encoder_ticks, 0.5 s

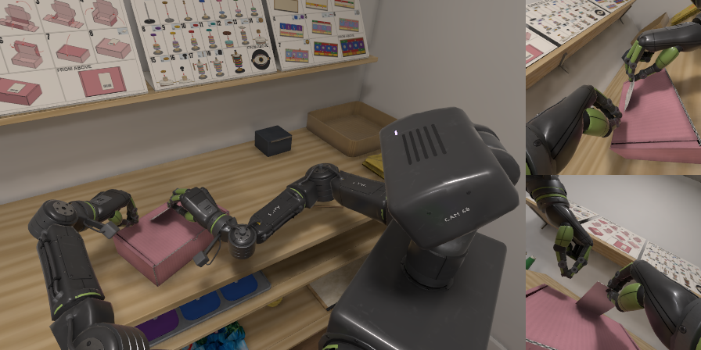R joints 74 21 -94 102 -27 -84 98, 609 -11 898, 88 0 -47, 47 -1 88, 0, tips 15 44 122, 23 53 125, 6 53 125, -10 43 56, -22 41 51. L joints 79 22 -57 47 110 -66 -57, 662 88 886, 13 -36 -93, -32 87 -38, 0, tips 16 -42 123, 24 -50 126, 6 -49 125, -10 -41 60, -22 -40 54. Torso joints 264. Base. Camera 27 387 1466, 49 -66 -57, -79 -61 2
2887,2283,979,3211,1739,1089,3157,0,15,44,122,23,53,125,6,53,125,-10,43,56,-22,41,51,2945,2303,1400,2577,3299,1293,1397,0,16,-42,123,24,-50,126,6,-49,125,-10,-41,60,-22,-40,54,264,0,0,2048

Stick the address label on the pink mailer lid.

2849,2282,954,3222,1697,1061,3175,0,21,73,107,19,32,113,4,28,106,-10,43,56,-21,41,51,2946,2301,1400,2576,3298,1293,1397,0,17,-44,123,24,-49,126,6,-48,125,-10,-42,60,-22,-41,53,263,0,0,2048
